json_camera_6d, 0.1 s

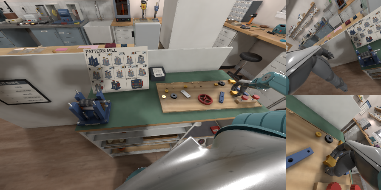R 656 -18 676, 1 67 74, 31 -71 64, 40, tips 15 19 124, 23 74 126, 7 74 125. L -375 -42 119, 0 67 74, 50 64 -58, 96, tips 15 12 123, 21 -106 124, 4 -106 125. Base. Head -30 48. Camera 1382, 0 -67 -74
{"right": {"position": [0.656, -0.018, 0.676], "rotation": [-0.951, -0.224, 0.213, 0.308, -0.707, 0.636], "gripper": 0.040, "thumb": [0.015, 0.019, 0.124], "index": [0.023, 0.074, 0.126], "middle": [0.007, 0.074, 0.125]}, "left": {"position": [-0.375, -0.042, 0.119], "rotation": [0.866, -0.371, 0.335, 0.500, 0.642, -0.581], "gripper": 0.096, "thumb": [0.015, 0.012, 0.123], "index": [0.021, -0.106, 0.124], "middle": [0.004, -0.106, 0.125]}, "base": [0.000, 0.000, 0.000], "head": [-0.523, 0.836]}

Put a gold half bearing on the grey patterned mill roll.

{"right": {"position": [0.656, -0.018, 0.676], "rotation": [-0.951, -0.224, 0.213, 0.309, -0.707, 0.636], "gripper": 0.029, "thumb": [0.015, 0.025, 0.124], "index": [0.023, 0.068, 0.126], "middle": [0.007, 0.069, 0.125]}, "left": {"position": [-0.375, -0.042, 0.119], "rotation": [0.866, -0.372, 0.335, 0.500, 0.642, -0.581], "gripper": 0.096, "thumb": [0.015, 0.012, 0.123], "index": [0.021, -0.106, 0.124], "middle": [0.004, -0.106, 0.125]}, "base": [0.000, 0.000, 0.000], "head": [-0.523, 0.836]}
